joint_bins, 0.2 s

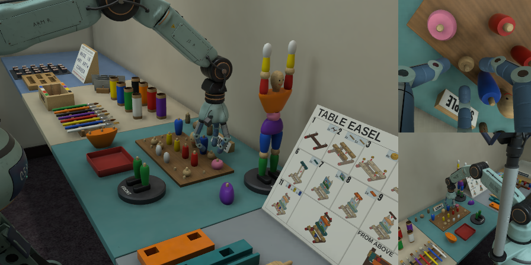R joints -13 60 64 -2 49 -110, 603 143 53, -1 -1 -100, -57 82 0, 44, tips 0 -30 147, 26 15 147, -26 15 147. Torso joints 287. Base. Camera 318 -963 593, 20 90 -40, 98 -20 2

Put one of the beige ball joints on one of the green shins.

128 132 128 128 123 128 63 128 130 128 127 127 128 129 127 128 128 128 128 128
